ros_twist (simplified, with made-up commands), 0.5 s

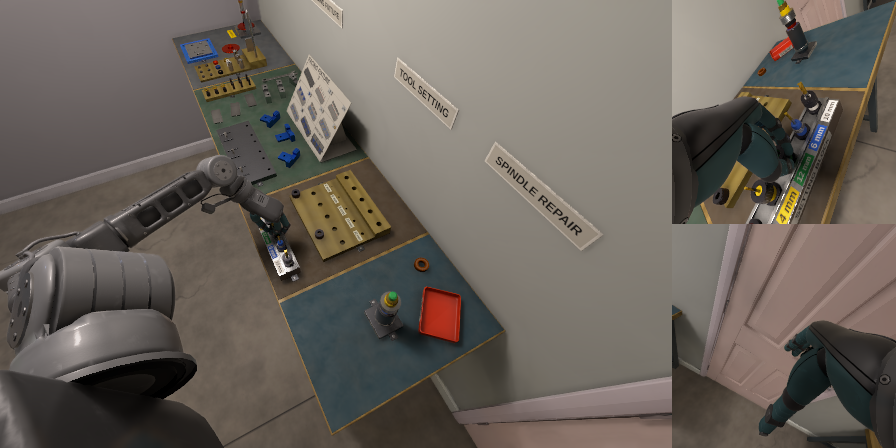R 343 -401 484, 0 0 -100, 100 0 0, 96, tips 15 -12 123, 21 106 124, 4 106 125, -13 107 122. L 239 556 64, -1 0 -100, -78 62 0, 11, tips 13 -31 123, 22 -47 119, 10 -68 127, -10 -43 56. Base. Head 63 56. Camera 191 63 781, 25 50 -83, 89 -45 0

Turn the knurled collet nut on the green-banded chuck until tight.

right_twist: {linear: {x: 0.000, y: 0.000, z: 0.000}, angular: {x: 0.00, y: 0.00, z: 0.00}}
right_gripper: {position: 0.096}
right_thumb: {thumb_x: 0.000, thumb_y: 0.000, thumb_z: 0.000}
right_index: {index_x: 0.000, index_y: 0.000, index_z: 0.000}
right_middle: {middle_x: 0.000, middle_y: 0.000, middle_z: 0.000}
right_ring: {ring_x: 0.000, ring_y: 0.000, ring_z: 0.000}
left_twist: {linear: {x: 0.025, y: 0.029, z: 0.111}, angular: {x: -0.01, y: 0.00, z: 0.13}}
left_gripper: {position: 0.039}
left_thumb: {thumb_x: 0.005, thumb_y: 0.017, thumb_z: 0.003}
left_index: {index_x: 0.003, index_y: -0.037, index_z: 0.009}
left_middle: {middle_x: -0.010, middle_y: -0.008, middle_z: -0.001}
left_ring: {ring_x: 0.000, ring_y: 0.004, ring_z: 0.018}
cmd_vel: {linear: {x: 0.000, y: 0.000}, angular: {z: -0.002}}
head: {pan: 0.00, tilt: 0.00}
